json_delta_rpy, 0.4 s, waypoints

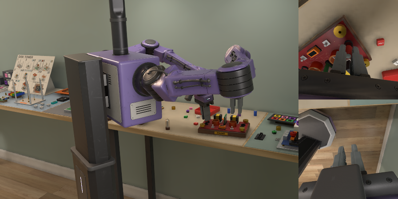R 391 -290 183, 0 0 -100, 59 -81 0, 16. L 464 -20 65, 14 -2 -99, 16 99 0, 14. Base. Camera -509 -1185 600, 48 83 -28, 86 -51 -5

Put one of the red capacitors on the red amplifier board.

{"right": {"position": {"x": -0.1, "y": -0.1, "z": -0.1}}, "left": {"position": {"x": -1.8, "y": -0.2, "z": -4.3}, "grip": 0.00}}
